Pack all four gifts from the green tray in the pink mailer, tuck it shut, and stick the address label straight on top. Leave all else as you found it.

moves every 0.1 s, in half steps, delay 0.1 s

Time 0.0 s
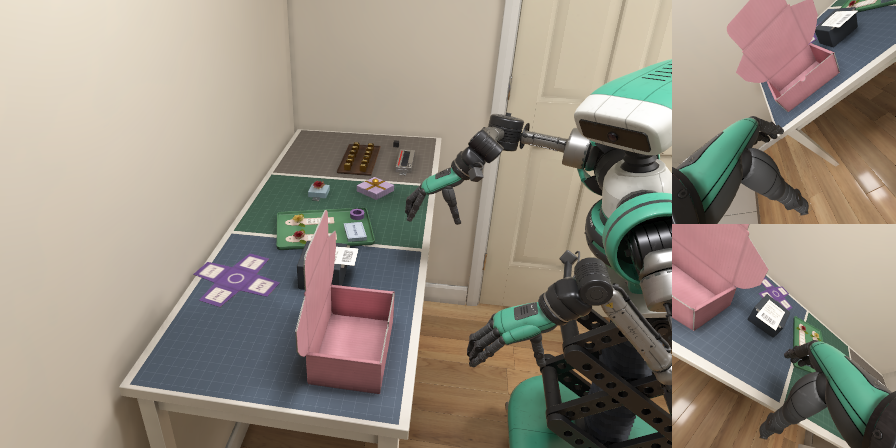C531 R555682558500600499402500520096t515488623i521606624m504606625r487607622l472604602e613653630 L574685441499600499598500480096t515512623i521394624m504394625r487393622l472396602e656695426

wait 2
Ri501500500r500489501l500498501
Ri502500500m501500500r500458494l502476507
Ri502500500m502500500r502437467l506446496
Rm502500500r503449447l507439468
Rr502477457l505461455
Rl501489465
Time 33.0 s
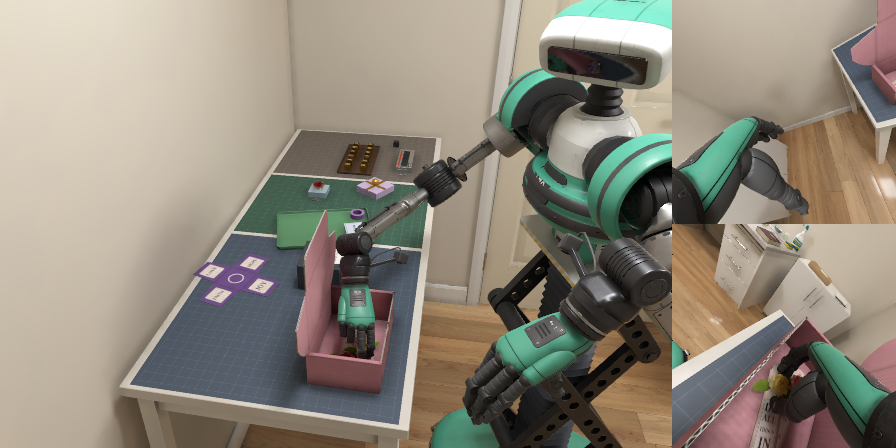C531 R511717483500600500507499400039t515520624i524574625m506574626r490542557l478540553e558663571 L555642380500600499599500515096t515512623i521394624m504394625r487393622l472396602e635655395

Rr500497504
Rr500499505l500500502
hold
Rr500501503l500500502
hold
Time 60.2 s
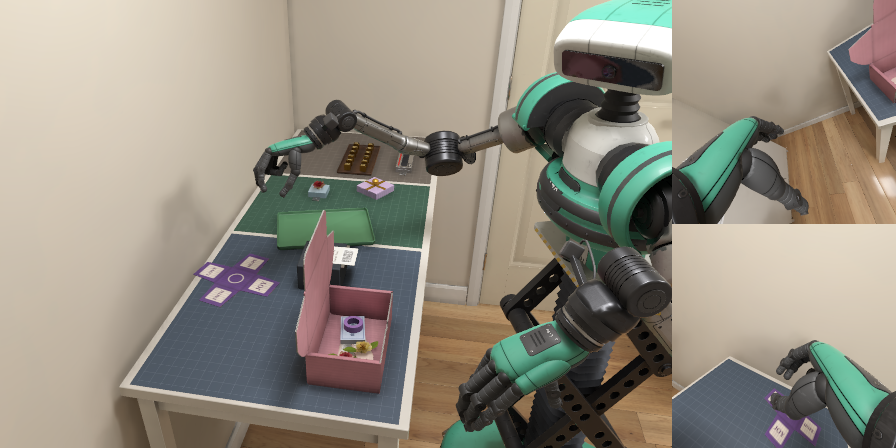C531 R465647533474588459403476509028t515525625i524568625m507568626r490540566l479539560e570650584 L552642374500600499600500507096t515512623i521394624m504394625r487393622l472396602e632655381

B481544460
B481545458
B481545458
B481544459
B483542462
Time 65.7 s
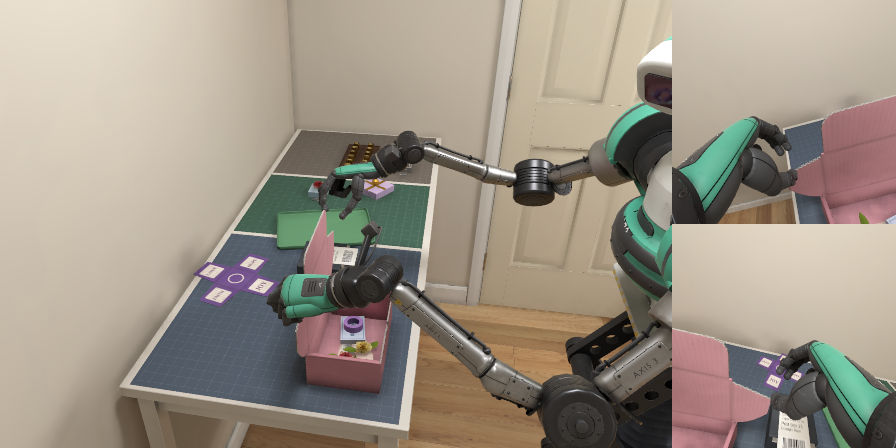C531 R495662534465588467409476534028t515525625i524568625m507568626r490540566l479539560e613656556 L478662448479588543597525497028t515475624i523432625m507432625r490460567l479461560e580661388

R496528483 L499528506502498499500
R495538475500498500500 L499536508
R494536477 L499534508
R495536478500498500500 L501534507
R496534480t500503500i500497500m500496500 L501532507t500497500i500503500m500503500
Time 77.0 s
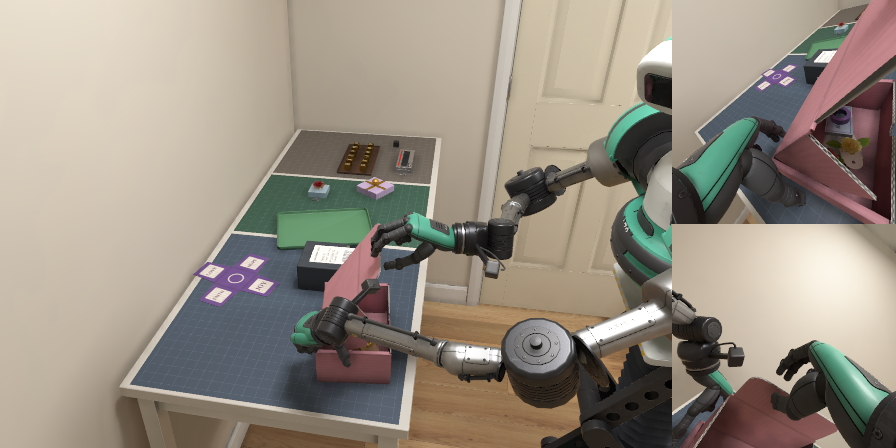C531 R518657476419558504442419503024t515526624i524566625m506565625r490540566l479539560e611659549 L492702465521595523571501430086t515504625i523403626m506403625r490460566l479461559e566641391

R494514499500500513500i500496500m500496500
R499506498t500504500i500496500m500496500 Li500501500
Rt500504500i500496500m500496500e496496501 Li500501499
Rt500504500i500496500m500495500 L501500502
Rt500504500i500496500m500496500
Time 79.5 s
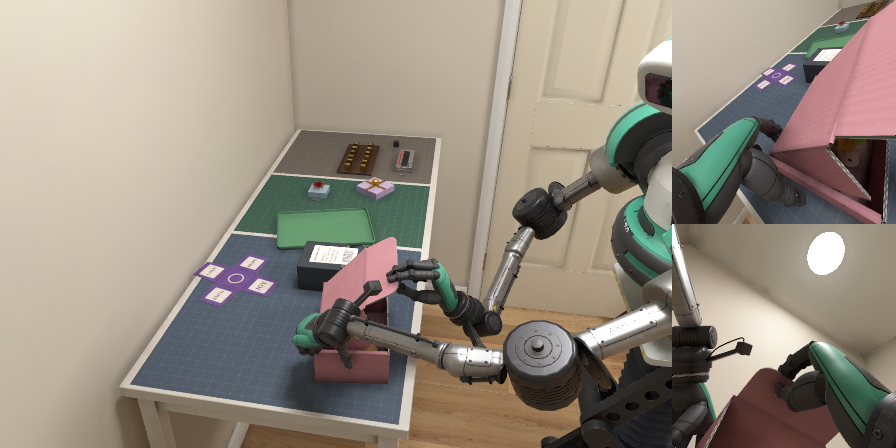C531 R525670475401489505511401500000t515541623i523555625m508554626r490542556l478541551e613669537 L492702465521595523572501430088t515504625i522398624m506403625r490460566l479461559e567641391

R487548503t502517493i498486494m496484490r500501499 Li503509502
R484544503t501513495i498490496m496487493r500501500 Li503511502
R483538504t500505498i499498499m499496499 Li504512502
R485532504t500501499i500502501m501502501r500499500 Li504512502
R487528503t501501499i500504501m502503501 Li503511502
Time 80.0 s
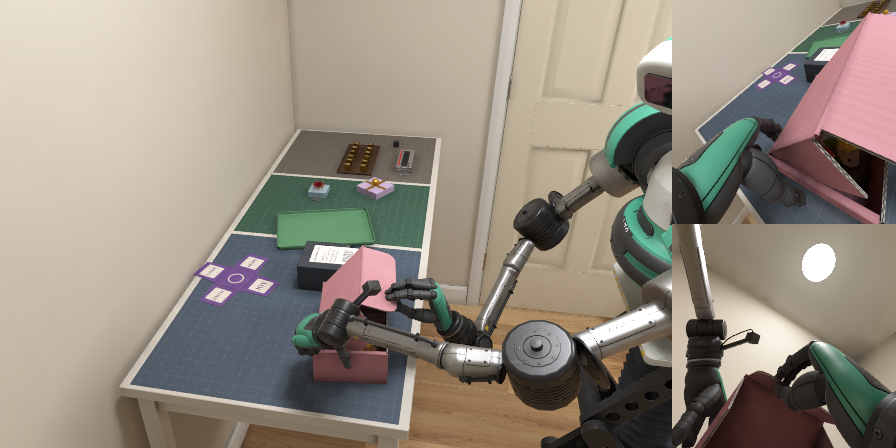C531 R523680476401485504515401500000t515538624i523553625m507553625r490543556l478542551e612671530 L491702465521595523572501430087t515504625i523400624m506403625r490460566l479461559e566641392

R490526501t501503499i500502501m501501501 Li502511502
R490524501499500496500t500502499i500501500m501500500
R486522502499500493500t500499499i500503499m501502499
R478520502501502489500t499491500i500510499m500510498r500499502l501498502
R471516503500502484500t499488500i500511499m498510497r500499506l501497503
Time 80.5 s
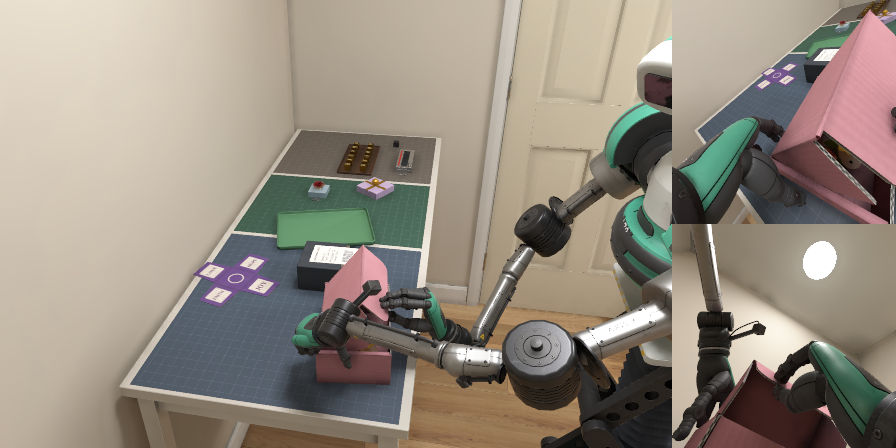C531 R521685476401487504513401500010t516535624i523559626m510561627r490541556l478542551e612671526 L492702465521595523572501430085t515504625i524405626m506403625r490460566l479461559e567641391

R473510502500500484500t499489500i500510498m497508497r500499505l501498506 Li501506501
R481506503500500487500t500496501i500506499m497502498 Li501505501
R507504502499500490500t500495501i500508499m497505499r500501504 Li500504501
R533502502499500490500t500495501i500509500m497506500r500500504l500500502 Li500503501
R558500498500500487500t500489500i500509501m497510500r500501503l500500502 Li500502500
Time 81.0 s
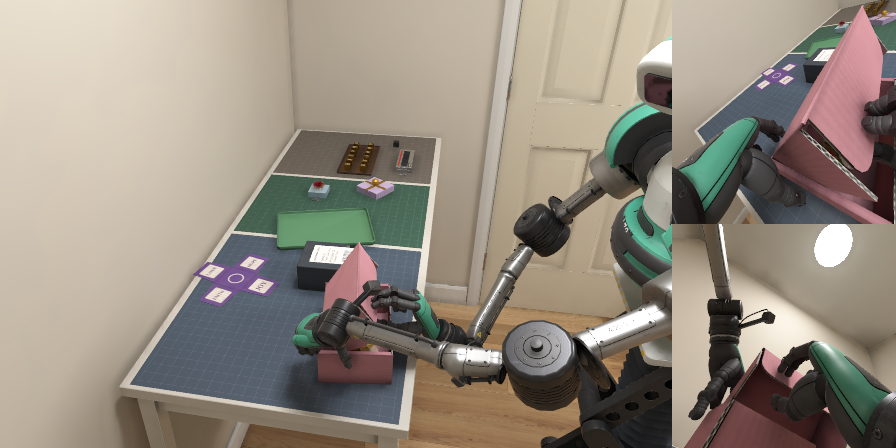C531 R518688476400498505502400500037t515523625i523575624m506576624r490541563l479539557e614672530 L492702465521595523571501430084t515504625i525407626m506403625r490460566l479461559e567641391

R571492498499500480500t500486500i500511501m497514499r500500502e537504560 L503500500500500500500i500502500
R571478498498500470500t500487500i500511501m498515499e542496572 Li500501500
R560460500498500460500i500508500m502506501e542490572 Li500499500
R544448500499500452500i500504500m503498502e535488564
R526440499498500447500i500498500e524484550 Li499498500
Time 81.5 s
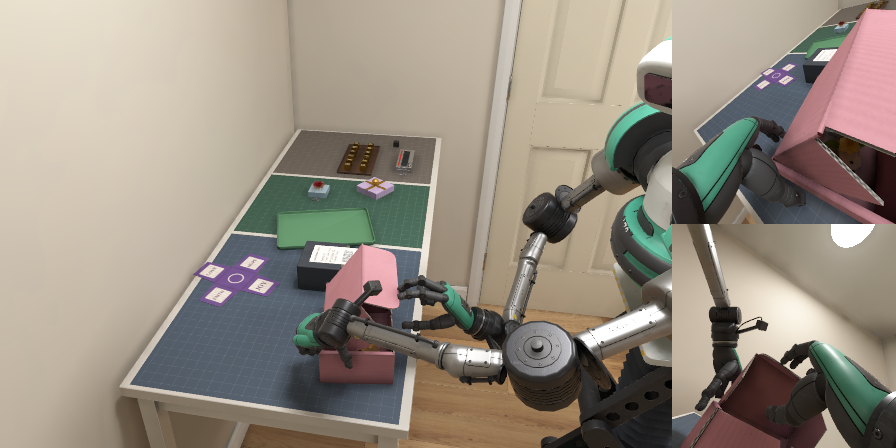C531 R534684475403524505476403501070t515507625i524591625m504592624r490541566l479539559e624671546 L492702465521595523571501430084t515504625i524407626m506403625r490460566l479461559e567641391

R510436499496500446500i500496500e507482533
R494432499496500449500e487480519 Li499498499
R484436500498498447500e468478506 Li500498499
R472444500498498444500m500499500e454476494
R452452501498498444500e438470479
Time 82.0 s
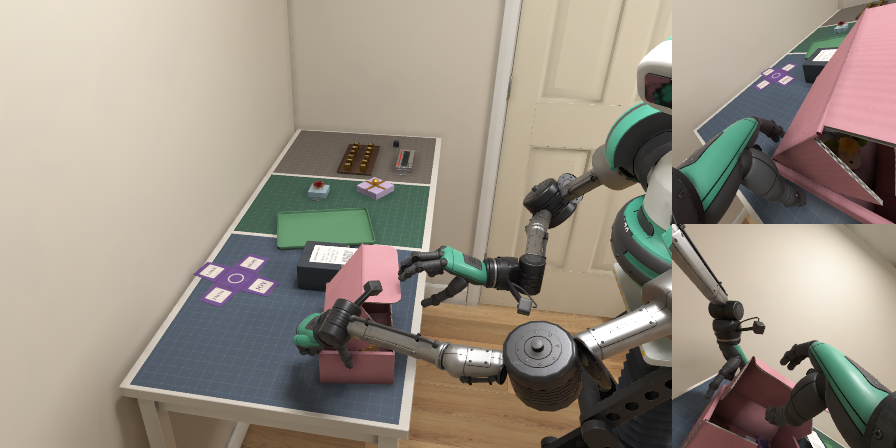C531 R535671475426567504433425503067t515506625i524588625m506588625r490541566l479539559e619665551 L492702465521595523571501430085t515504625i524404625m506403625r490460566l479461559e567642391

R430462501498500444500e425464466
R416472502498500444500e420456457
R412476501496500446500e421450452
R423480502496500454500
R443486501496500467500
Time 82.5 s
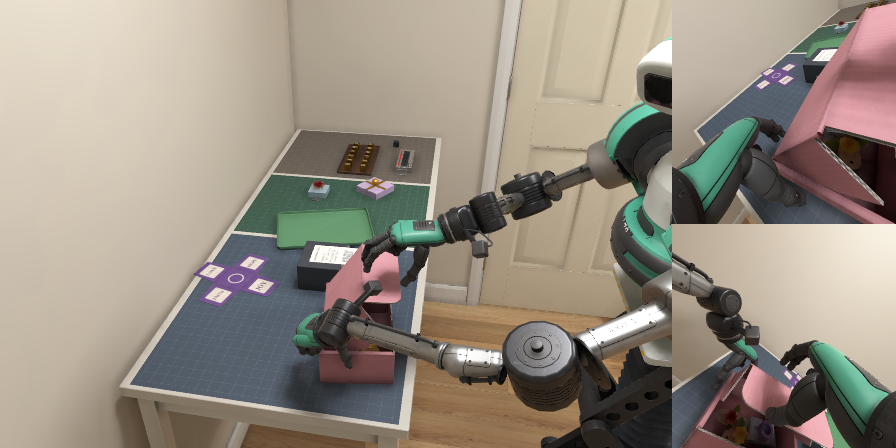C531 R517663476465594502406465505066t515506625i524587625m506587625r490541566l479539559e600654540 L492702465521595523571501430085t515504625i524403625m506403625r490460566l479461559e567641391

R470494502499500483500
hold
R501500502500500500500
hold
R500502500
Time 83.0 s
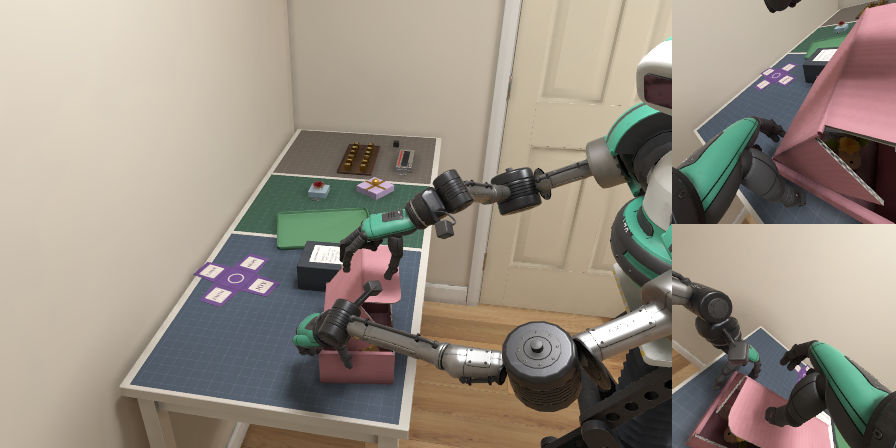C531 R512662476476597501403476505066t515506625i524587625m506587625r490541566l479539559e597652537 L492702465521595523571501430085t515504625i524403625m506403625r490460566l479461559e567641391

R503508500500500497500
R508516501
R511526501499498496500
R511534501499498496500
R503540500
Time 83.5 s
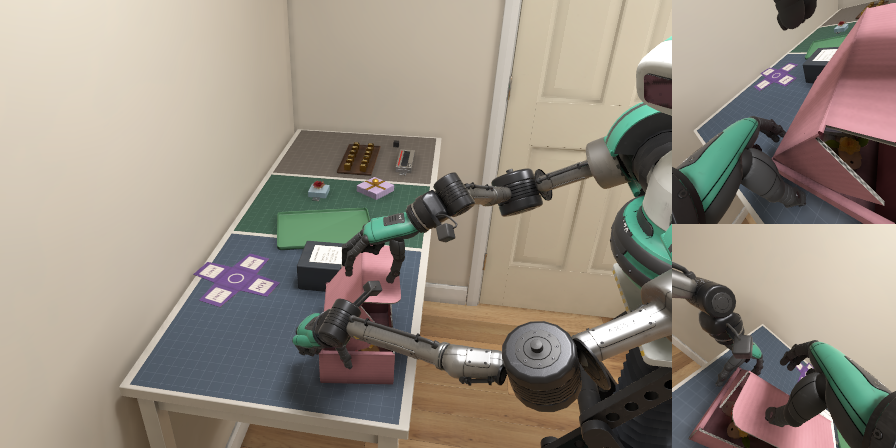C531 R514666476478598501402478504066t515506625i524587625m506587625r490541566l479539559e599654538 L492702465521595523571501430085t515504625i524403625m506403625r490460566l479461559e567641391

R497542500
R489542499
R483540501
R477538501t501501499
R477538501
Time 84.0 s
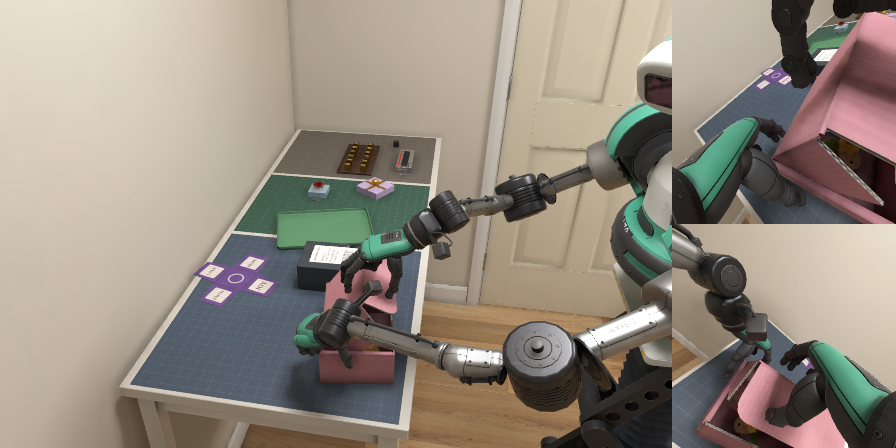C531 R512676476479598501402479504067t514505625i524587625m506587625r490541566l479539559e600657537 L492702465521595523571501430085t515504625i524403625m506403625r490460566l479461559e567641391

R480530501
R484524500t501502500
R493520501t500503501
R502524499500500503500
R508532501501500504500t500504501e513510510 Li500502501
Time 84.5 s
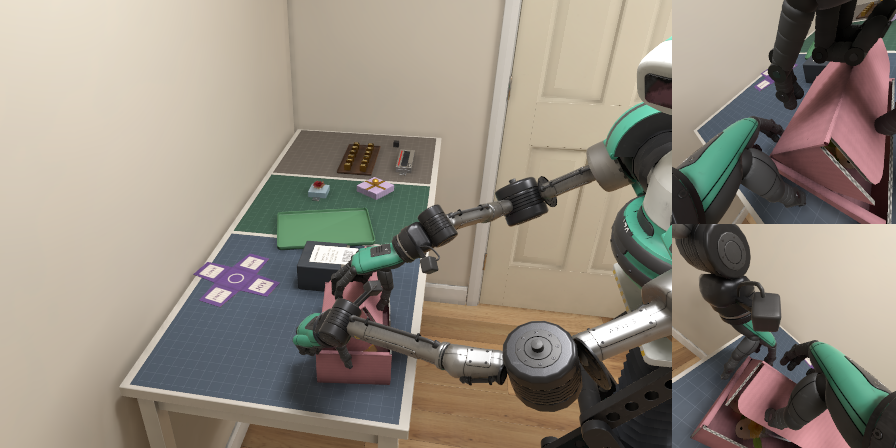C531 R508683476479598500402479504069t515504624i524587625m506587625r490540565l479539559e601658535 L492702465521595523571501430086t515504625i523402625m506403625r490460566l479461559e567641391

R513540500501500507500t500506500e519514513
R518540500501500510500r500499501 Li501503501
R524538501500500513500t500502500i500503500m500504500
R528532500t501500501i500504500
R531526500t500501501i500502500m500502500 Li501503501
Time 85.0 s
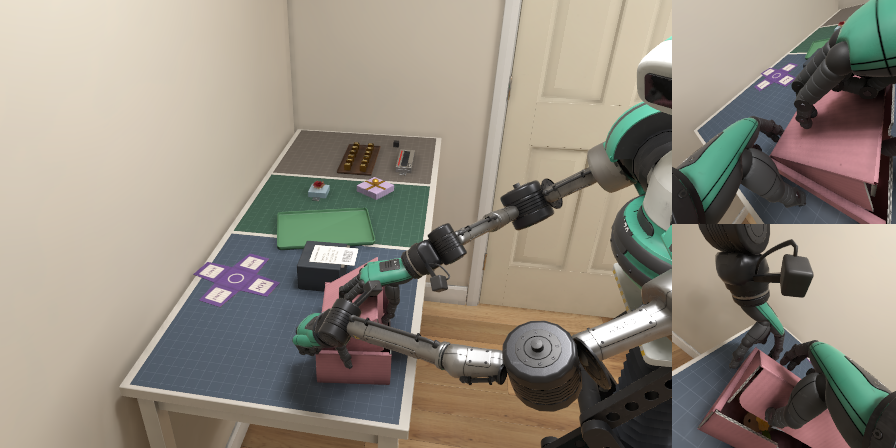C531 R513692476472596501404472504070t515504624i524589625m506589625r490540566l479539559e607663539 L492702465521595523572501430086t515504625i524402625m506403625r490460566l479461559e567641391

R528518500499500493500t500499501i500503500m500503500
R527516501499500480500t500498500 Li500503500
R518516500498500470500t500496500 Li499500500
R513520500500500466500 Li499498499
R507522499500500469500i500499500m500498500
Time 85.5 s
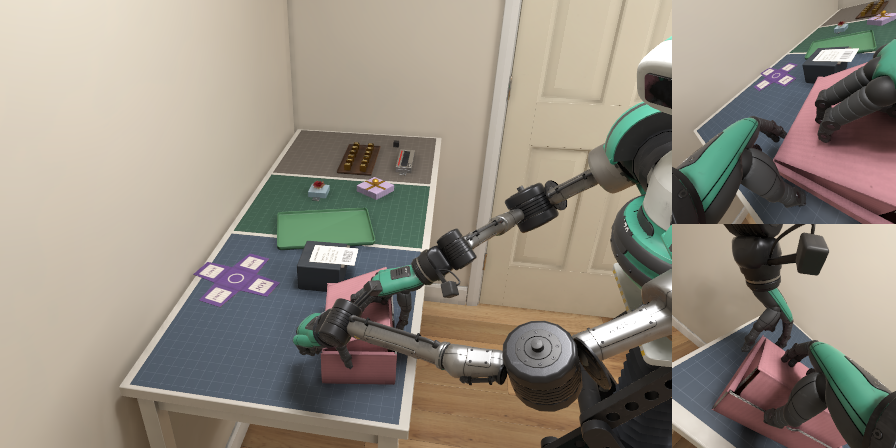C531 R519696476486599501401486504078t515501625i524594625m506596625r490540566l479539559e607663538 L492702465521595523571501430085t515504625i524405626m506403625r490460566l479461559e567641391

R504520499498500476500
R502510499498500486500m501496500
R502504499m501495500
Rm501495500
Rm500495501
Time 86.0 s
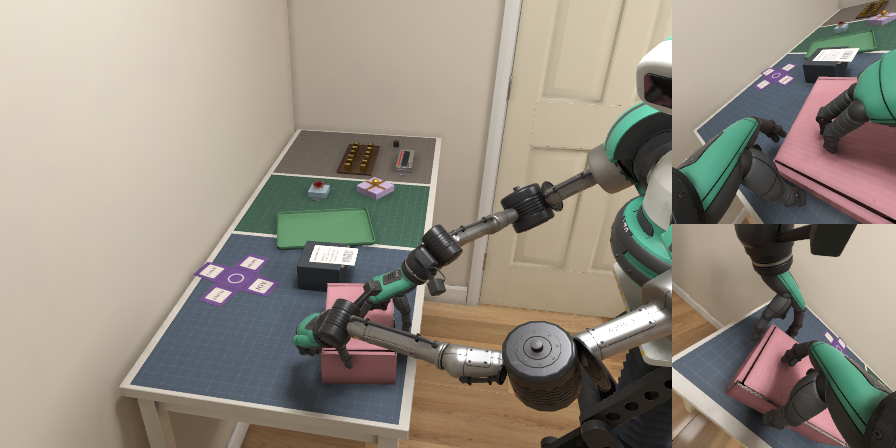C531 R520699476500600500400500504079t515500625i524593625m507595625r490540566l479539559e605662536 L492702465521595523571501430085t515504625i523403625m506403625r490460566l479461559e567641391

Rm500495501
R500504500
R501508502
R503508500
hold
hold
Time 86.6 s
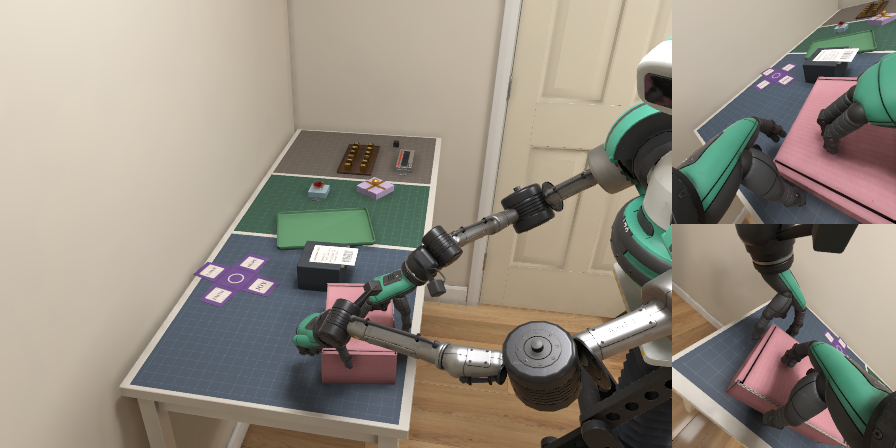C531 R520699476499600500400499504078t515500625i524593625m507594625r490540566l479539559e605662536 L492702465521595523571501430085t515504625i523403625m506403625r490460566l479461559e567641391

R500484500m499496500 L499498498
R501466502i500496500m499495500 L499496498
R499448508504492499500t500506499i500490500m500493500 L496492498
R500446516514482498500t500509499i500487500m500489500e481468518 L496490495
R497460531527468498500t500510499i500487500m500488500 L496490495
R498480541534454497500t500511500i500488500m500488500 L496490495
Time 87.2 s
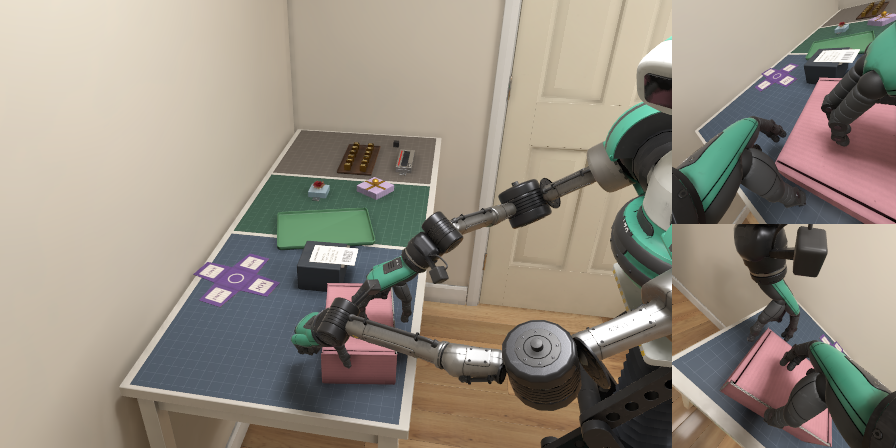C531 R520690479500600507400501496060t515507624i524582625m506582625r490540566l479539559e601656539 L491701464521595523571501430085t515504625i523403625m506403625r490460566l479461559e566641391

R497496549540446495500t500512500i500488500m500488500 L496492498
R498500551543442495500t500511500i500495500m500495500 L496492498
R499502552544442497500t500510500i500496500m500495500 L496492495
R499502552544442497500t500502500i500498500m500497499r500501499 L496490495
R499502552543444498500t501513497i499490498m500490497r500501498l500500499 L496488495
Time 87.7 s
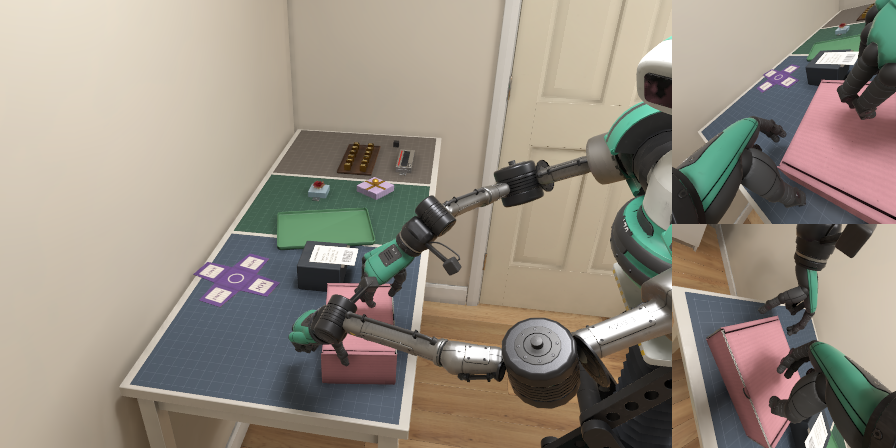C531 R520689493493591540414515452032t516523624i524570625m506570625r490540566l479539559e601649548 L490699463521595523571501430085t515504625i523403625m506403625r490460566l479461559e566640391

R499502552541444497500t499502500i500498500m500499500r500501500l500500501 L499488496
R501504554543442495500t500508499i500497500m500497500r500500499l501500500 L501486494
R502502556543442495500t501517495i499493498m500493498r500500498l501500498 L501484494
R503502557541442497500t500500501i500501500m500501500r500500501l501500500 L502482496
R502502558541442497500t499493502i501505501m500505501l500500501 L502484496
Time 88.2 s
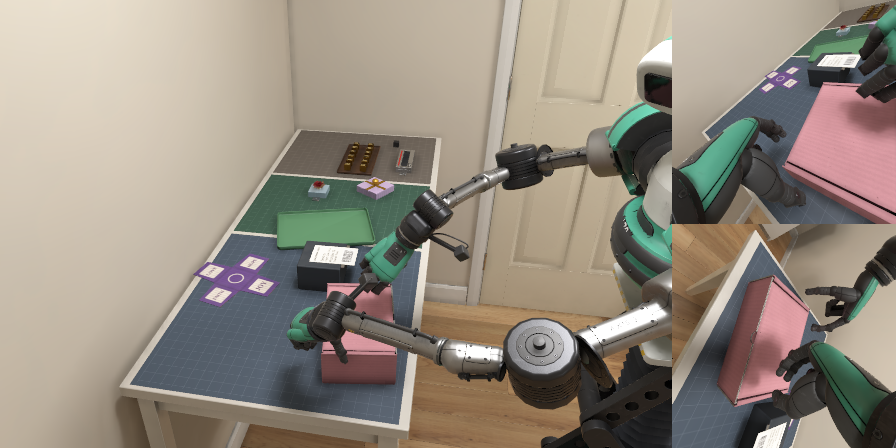C531 R519689508470573562448542426008t516538621i523560624m506561623r490541564l479539558e603642556 L490695462521595523571501430085t515504625i523403625m506403625r490460566l479461559e566638389

R502504558543442495500i501507502m500507502r500500502 L501484494
R502504558543442495500 L501482494
R503504560544440497500 L501482494
R503504563544440497500 L502484496
R503504563543442495500 L502484496
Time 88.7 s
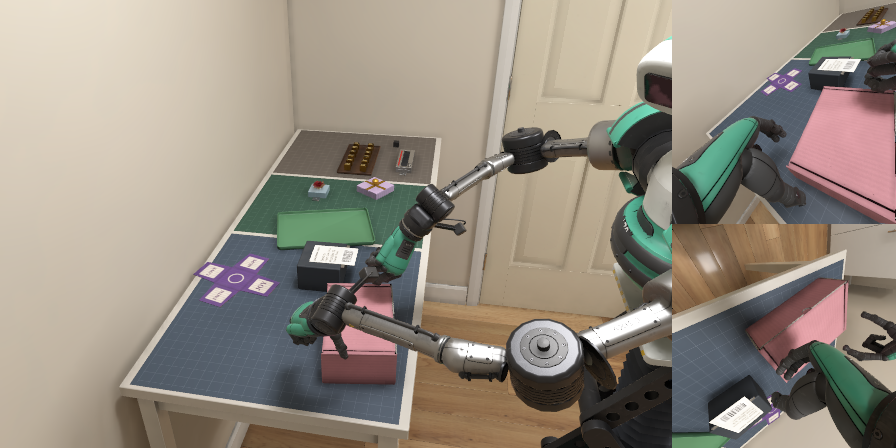C531 R519689523439551561490571430026t515527624i524567626m506567625r490540566l479539560e609636566 L490691461521595523571501430085t515504625i523403625m506403625r490460566l479461559e566637387

R503506563543442495500e529470535 L501484494
R504510561542442494500 L501484494
R504510564543442495500 L501484494
R503510563543442495500 L502482496
R503512560540444495500 L502484496
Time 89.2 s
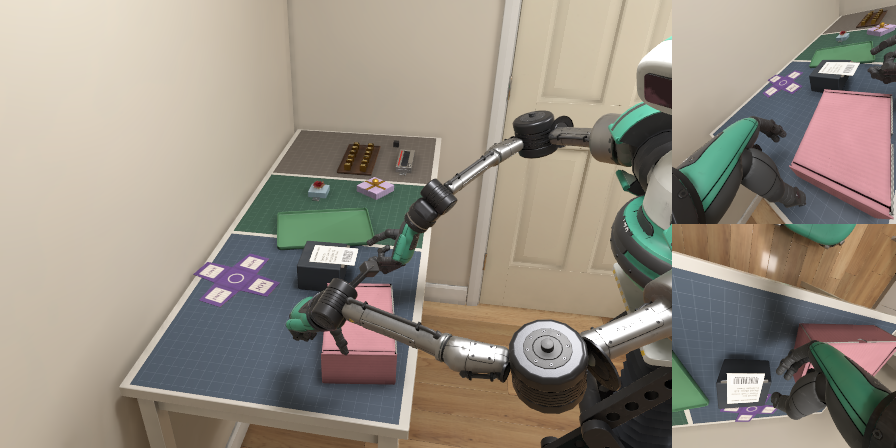C531 R519691538415537538523590464026t515527624i524567626m506567625r490540566l479539560e618630574 L490687460521595523571501430085t515504625i523403625m506403625r490460566l479461559e566636385

R501508551533452496500 L502486496
R502506540526464497500 L499490496
R501504520514480498500 L500494497
hold
hold
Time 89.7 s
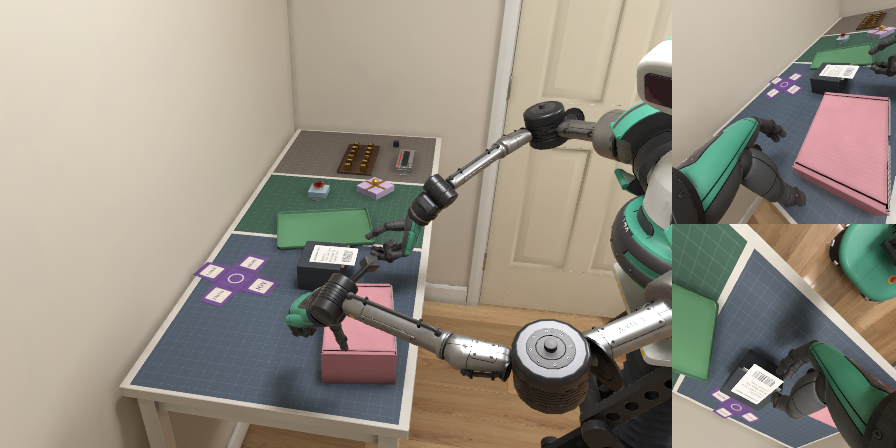C531 R519693547407534516533594493026t515527624i524567626m506567625r490540566l479539560e622628577 L490685459521595523571501430085t515504625i523403625m506403625r490460566l479461559e566635384

R500498500
R498500501
R495508504
R491520505
R485534507501500502500
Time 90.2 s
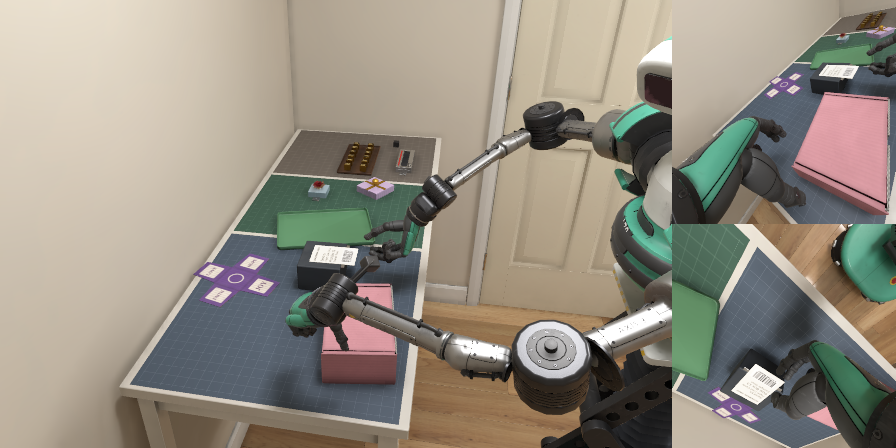C531 R518694548407534517533594493026t515527624i524567626m506567625r490540566l479539560e621628576 L490685459521595523571501430085t515504625i523403625m506403625r490460566l479461559e566635384

R479544509501502502500
R476544509501502504500
R475536508501500507500
R475524508502500509500
R475514508502500509500
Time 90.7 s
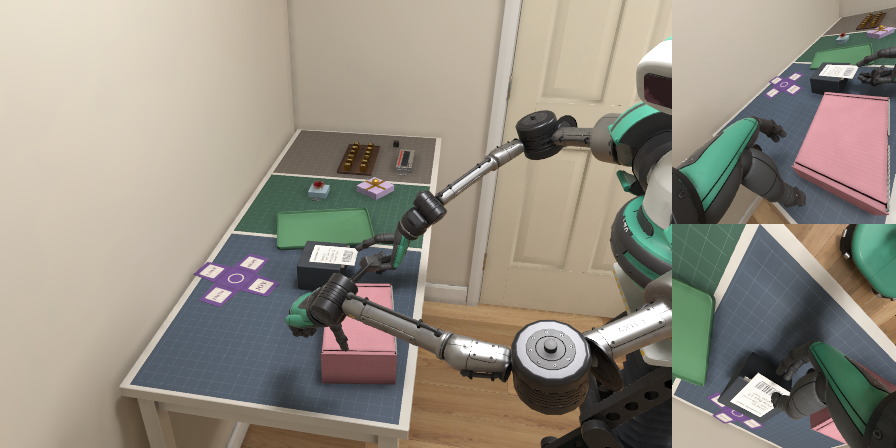C531 R512704550406529518529596494026t515527624i524567626m506567625r490540566l479539560e617633573 L490685459521595523571501430085t515504625i523403625m506403625r490460566l479461559e566635384

R480506504501500510500
R484504503501500507500
R493502501501500504500
hold
hold
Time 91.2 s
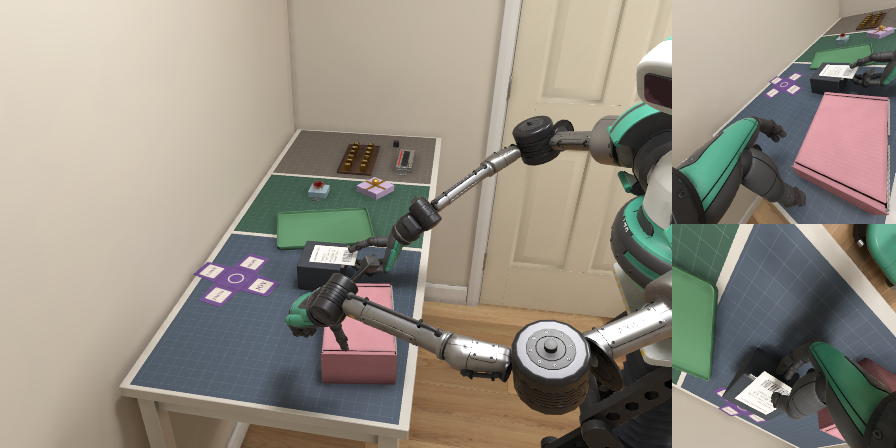C531 R508705551405524518524597495026t515527624i524567626m506567625r490540566l479539560e616635571 L490685459521595523571501430085t515504625i523403625m506403625r490460566l479461559e566635384

Rt500504500i500497500m500498500
R500498500t500506500i500495500m500496500
Ri500494500m500496500
Rt500505500i500494500m500496500
Rt500504500i500494500m500496500
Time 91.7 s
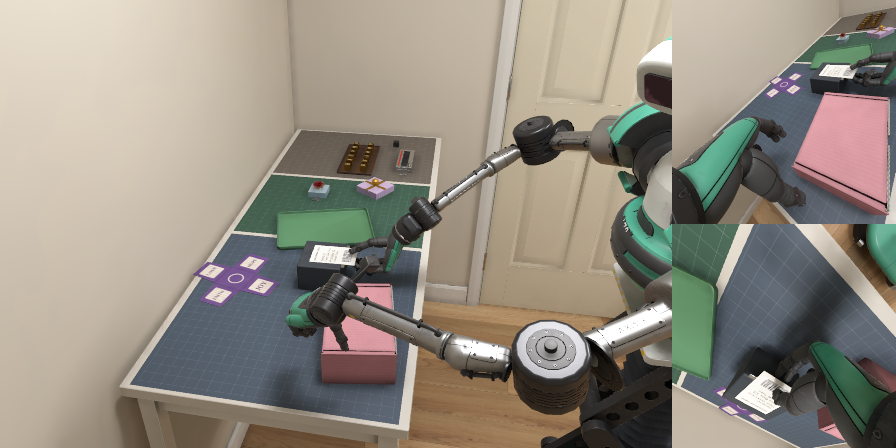C531 R508705551405524518524597495014t515533624i524561626m506563625r490540566l479539560e616635571 L490685459521595523571501430085t515504625i523403625m506403625r490460566l479461559e566635384

Rt500504500i500494500m500496500
Rt500504500i500494500m500495500
Rt500504500i500494500m500495500
Rt500505500i500494500m500495500
Rt500505500m500495500
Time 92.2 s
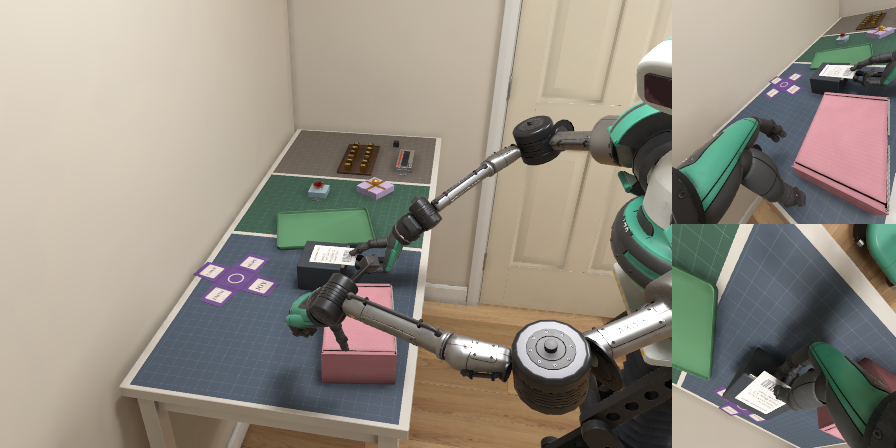C531 R508705551405524518524597495001t515539625i524553626m506556625r490540566l479539560e616635571 L490685459521595523571501430085t515504625i523403625m506403625r490460566l479461559e566635384

Rt500502500m500495500
Rt500503499i499496499m500500499
Rt501508497i498494498m500499499r500500498l500500499
Rt501512495i498493497m500498498r500500497l500500497
Rt501513495i498493497m500496498l501500497
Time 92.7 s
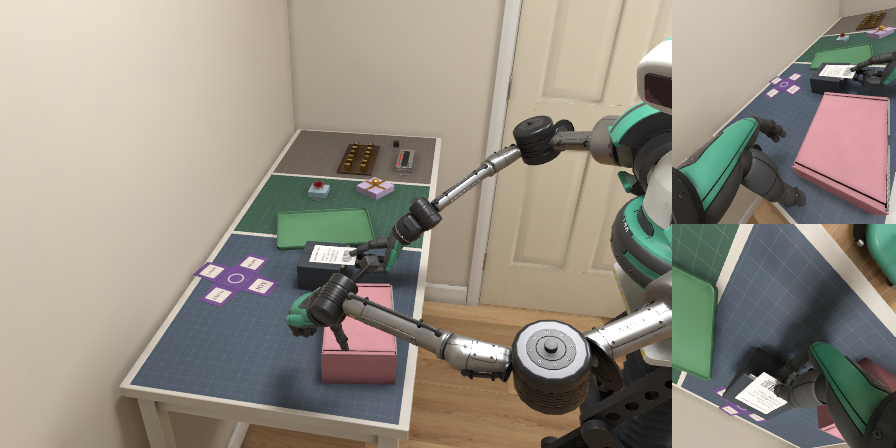C531 R509705551405524518524597495000t515540625i524551626m506553624r490540565l479539558e616635571 L490685459521595523571501430085t515504625i523403625m506403625r490460566l479461559e566635384

R500498500500500503500r500500497
R504486499502500512500i498495498m500499499r500500497l501501497
R509472498505500522500
R523452496505500525500i499498499m499497499r500500497l500500498
R537438495503500519500t503513496r500500497l500500498
